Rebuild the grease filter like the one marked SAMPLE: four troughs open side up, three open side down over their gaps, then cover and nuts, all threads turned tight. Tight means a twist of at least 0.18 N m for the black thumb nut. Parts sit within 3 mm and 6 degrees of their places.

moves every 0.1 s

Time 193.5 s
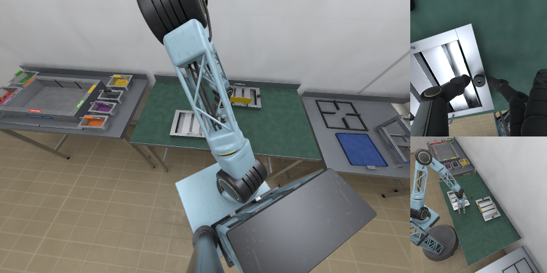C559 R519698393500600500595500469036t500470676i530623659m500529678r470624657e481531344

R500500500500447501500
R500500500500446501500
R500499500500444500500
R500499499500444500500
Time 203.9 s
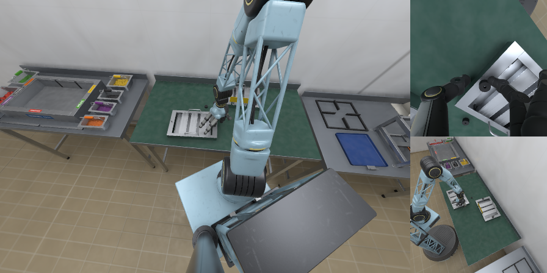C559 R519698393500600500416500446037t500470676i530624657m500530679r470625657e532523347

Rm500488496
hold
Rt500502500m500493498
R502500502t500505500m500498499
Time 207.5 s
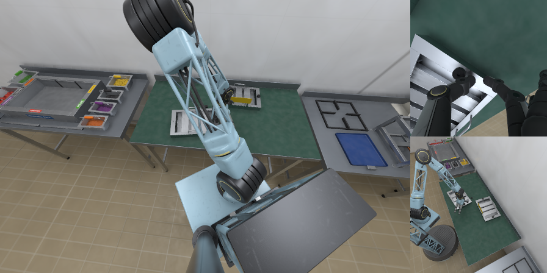C559 R520697393500600500553500415015t500482675i530625657m500520678r470625657e470537344

R501501502499550500500
R501502502500549500500t500495502e475519500
R500502501500548500500t500494502
R499501501499548500500t500493502
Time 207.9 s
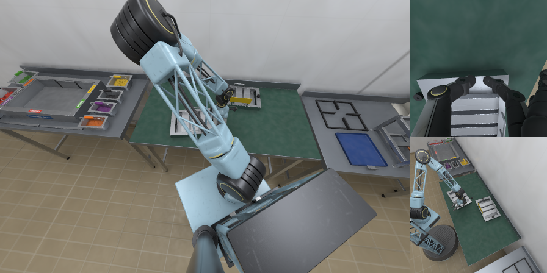C559 R520698394500600501487501401016t500481675i530625657m500520678r470625657e460544343

R500500500499541500500
R501500500500524500500t500498501
hold
R500500500500500500500t500501500
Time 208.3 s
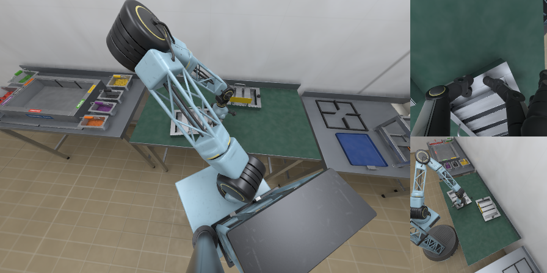C559 R520697394500600501451500413020t500477676i530625657m500520678r470625657e456547343

hold
Rt500500499m500501500
R501500499500499500500t500496499m500505500e497502500
R502500498500498500500t500493500m500509500
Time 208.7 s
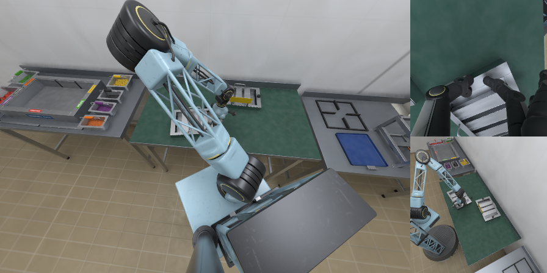C559 R520698394500600500451500413020t500477676i530625657m500520678r470625657e455547343

R502500498500495500500t500493500
R502500498500493500500
R502500498500488500500
R501500499500483500500
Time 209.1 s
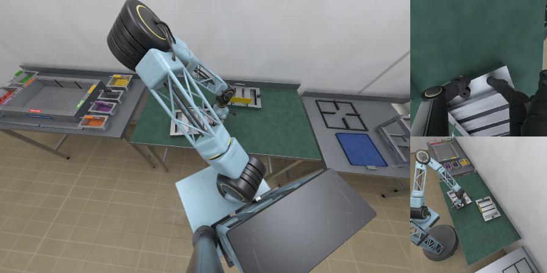C559 R521698393500600500458500409034t500470676i530625657m500528678r470625657e456547343

R500500499500472500500
R500500500500461500500
R500500500500454500500
R499500500500452500500e522485501
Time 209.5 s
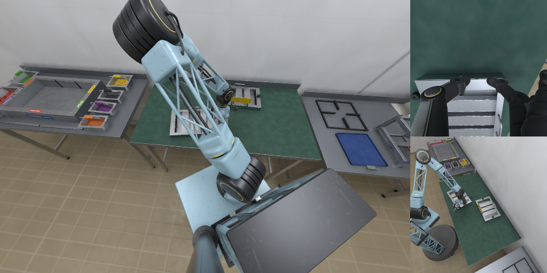C559 R522698393500600500507500400036t500469676i530625657m500528678r470625657e463541344

R495500499500450501500
R496500499500449500500
R497500500501449501500t500498501e524485500
R497500500501449500500
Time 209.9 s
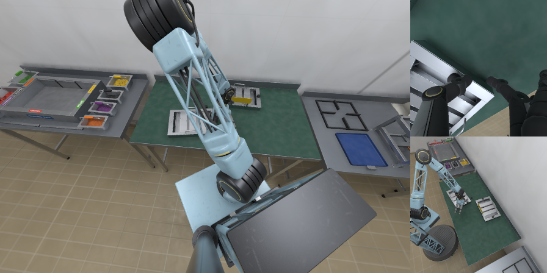C559 R521697393500600500569500428032t500473675i530625657m500528678r470625657e473535344

R497501500500449500500t500494501
R499500500500448500500t500494501
R502500500500447500500t500498500
R501500500500446500500
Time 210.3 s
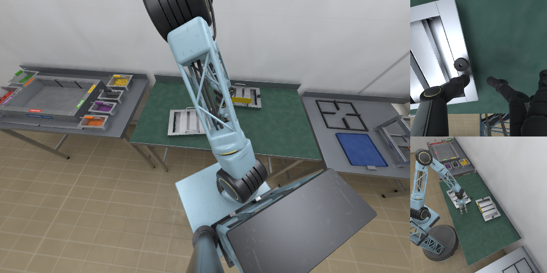C559 R521698393500600500600500492037t500468676i530625657m500528678r470625657e484530344

R500500500500444500500t500501500
R500500500500444501500
R501500500500443501500
R500500500500444500500
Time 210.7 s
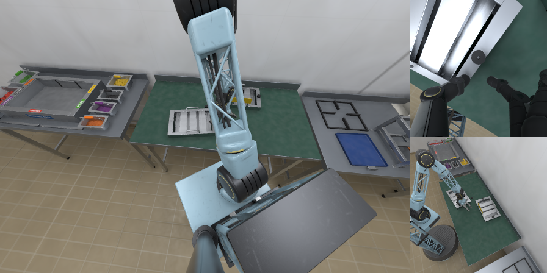C559 R521698393500600500577500564036t500469676i530625657m500528678r470625657e496526345

R499499500501443500500
R499499499500444500500
R501500499500444501500
R500500500500444501500
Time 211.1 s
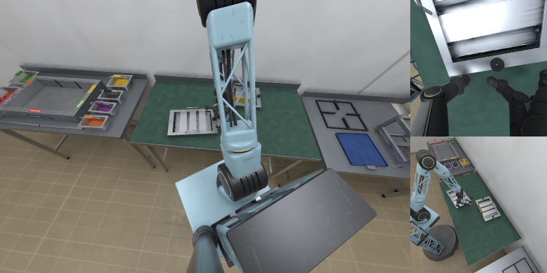C559 R521698393500600500508500600036t500469676i530625657m500528678r470625657e506524346

R501500500500443501500e523497502
R501499500500443500500
R499500500500444500500
R497501500500444500500
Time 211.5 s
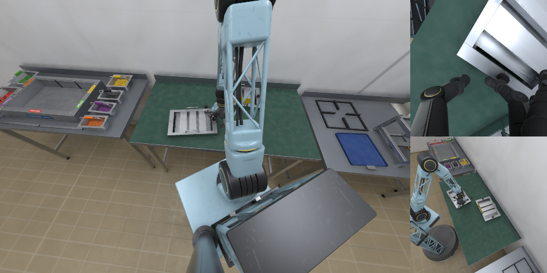C559 R521697393500600500435500576031t500469676i530625657m500523677r470625657e515522346

R498501500500443500500m500507502
R500501500500455500500m500507502
R500500500500476501500m500502500
R500500500m500499500
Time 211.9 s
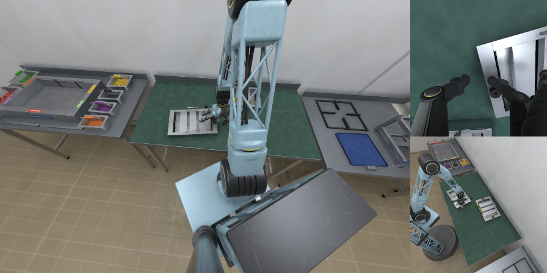C559 R521698393500600500404500526038t500469676i530625657m500530679r470625657e523522346

R500500500
Rm500499500
hold
hold
R501500500500501500500t500503500m500496500
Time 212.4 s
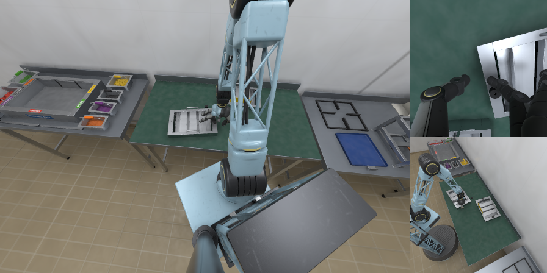C559 R521698393499600500403499525037t500469676i530625657m500529678r470625657e523522346

Rt500507500m500492500
R500500500500502500500t500510500m500490500
Rt500505500m500494500
Rt500505500m500495500
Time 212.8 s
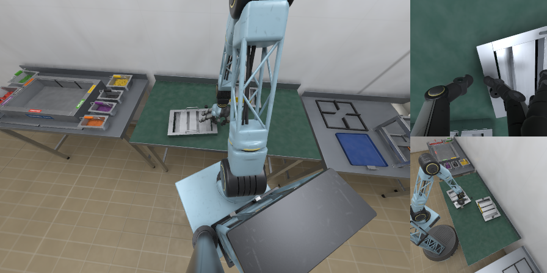C559 R521698393499600500404499527020t500477676i530625657m500520678r470625657e523522347

R500500500500502500500t500502499i500500501m500495498r500499501
R500500500500508500500t500508497i500495504m500487495r500495504
R500500500500516499500t500502500i500499500m500499500r500499500
R500500500500532499500t500503499i500499500m500496499r500499501
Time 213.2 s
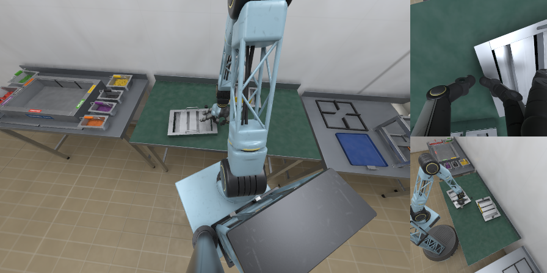C559 R521698393500600500407500537007t500482674i530619662m500511676r470622659e521522346

R499500500500546500500t500497502i500505495m500506503r500503498
R500500500500555500500t500499501
R501500499499557500500r500501499
R500500500499557500500m500502500
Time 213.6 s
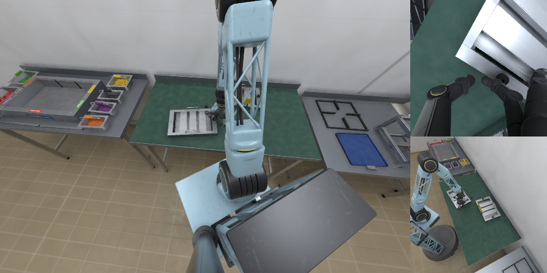C559 R521698393500600500453500588013t500480676i530619662m500517678r470625657e514523346

R500500500500556500500e473503498
R500500500500556499500r500503497
R499500499500556499500
R499500500500556499500
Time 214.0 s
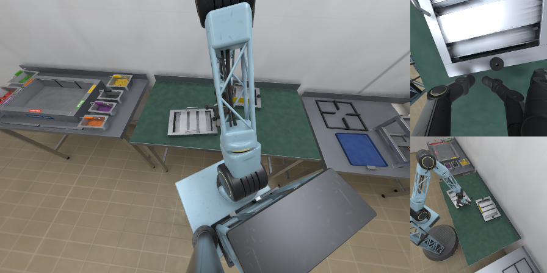C559 R521698393500600500530500595014t500480676i530619662m500517678r470622659e503524345

R500500500499556500500
R500500500499556500500
R500500500500556500500
R500500500500555499500
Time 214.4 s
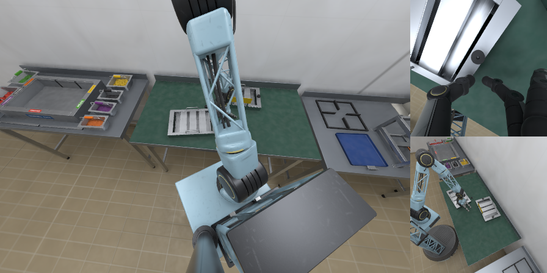C559 R521697393499600500589500546014t500480676i530619662m500517678r470623659e493527345

R500501500500554499500
R500501501500554499500e468512499
R500500500500554500500
R500500500500553500500
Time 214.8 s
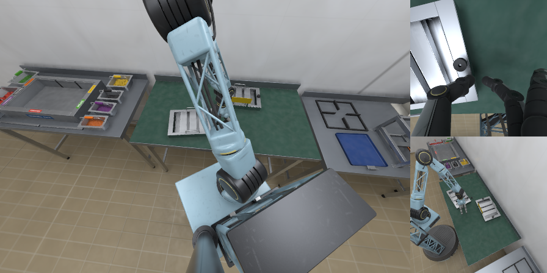C559 R521698393500600500596500473014t500480676i530619662m500517678r470623659e481531344

R501501500499552500500e470515498
R500500500499550500500
R500500500500549499500
R500500500500542499500
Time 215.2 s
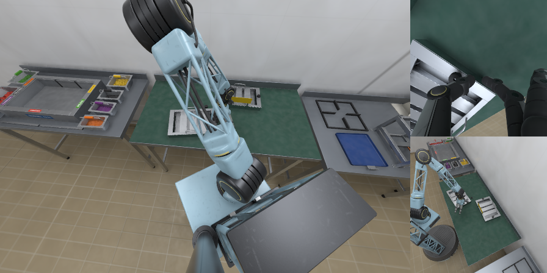C559 R521697393499600500562500422014t500480676i530619662m500517678r470623659e470537343

R500501500500525500500
hold
R501500500
hold
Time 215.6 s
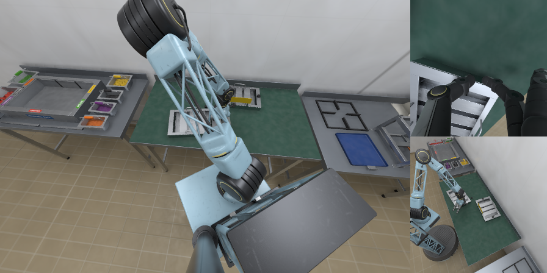C559 R521698393500600500535500406014t500480676i530619662m500517678r470623659e467539343

R500500500500500500500
R500500500500511500500
R500500500500524500500e485510499
R500500500500522500500
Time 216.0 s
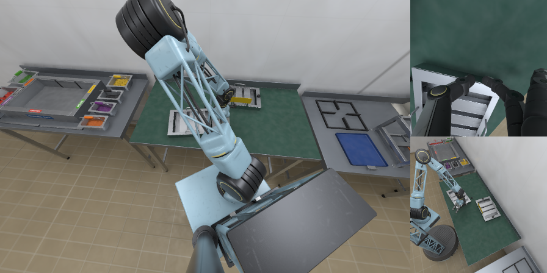C559 R521698393499600501521501402014t500480676i530619662m500517678r470623659e464540343

R500500500499511500500
hold
R500500500500500500500
hold
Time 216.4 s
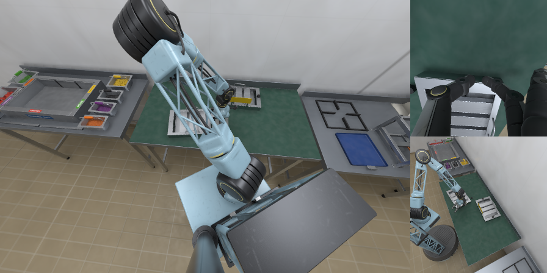C559 R521698393500600500511500401014t500480676i530619662m500517678r470623659e463542343

hold
Rt500497500m500503500
Rt500493500m500507500
Rt500490500m500510500
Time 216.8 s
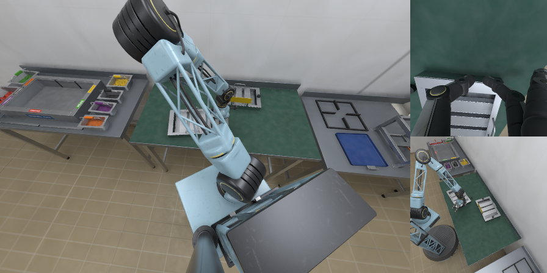C559 R521698393500600500511500401019t500478676i530619662m500520678r470623659e463542343

Rt500489500m500511500
Rt500491500m500508500
Rm500505500
hold
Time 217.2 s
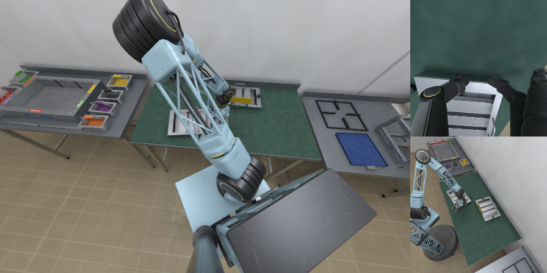C559 R521698393500600500511500401039t500468676i530619662m500530678r470623659e463542343

Rt500499500
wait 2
R500499500
R500497500
R500494500
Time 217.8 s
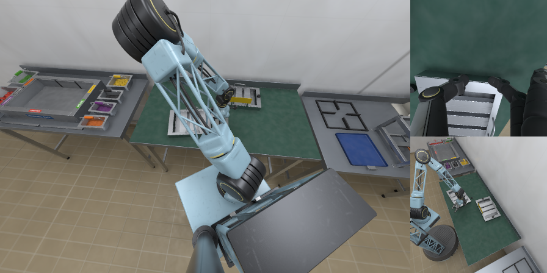C559 R521697393500600500511500401042t500466676i530619662m500532678r470623659e463541343

R501489500
R501484500
R500480499
R499480501500498500500
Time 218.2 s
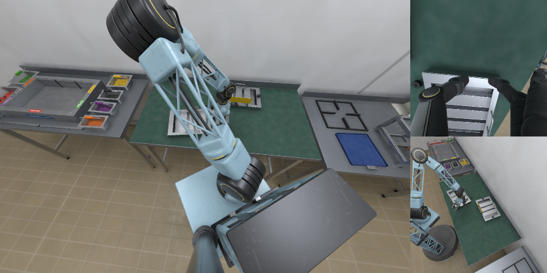C559 R521690393500600500511501401042t500466676i530619662m500532678r470623659e463538338

R498482504500494500500
R496486508500489500500
R494490511500484500500
R493493513500481500500
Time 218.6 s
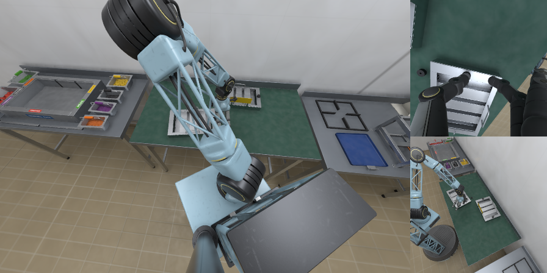C559 R519685396499600500528501404042t500466676i530619662m500532678r470623659e465534334

R493495514500480500500
R493496515500480500500
R493497514500479500500
R492498514500479500500
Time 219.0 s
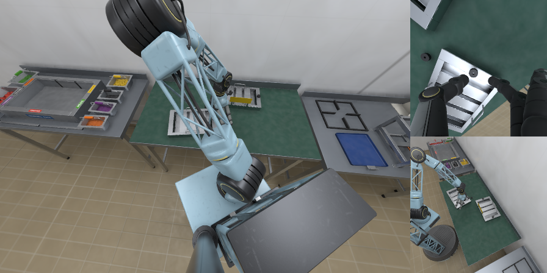C559 R517684402500600500554500416042t500466676i530619662m500532678r470623659e467533335

R492498514500480500500
R492498515501480500500e503500504
R493498515501480500500
R492499514500480500500
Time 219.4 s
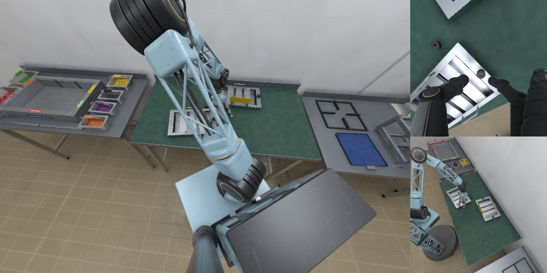C559 R513683408500600500576500435042t500466676i530619662m500532678r470623659e469533337

R492500514500480501500
R492500515500480501500
R493499515501480500500
R492499514501479500500
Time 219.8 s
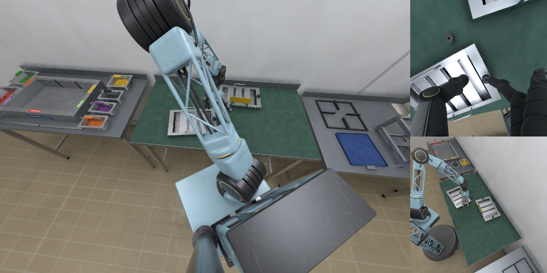C559 R510683413500600500591500459042t500466676i530619662m500532678r470623659e471533339

R492500514500480500500
R493500515500480501500
R493500515500480500500
R492500514501480500500
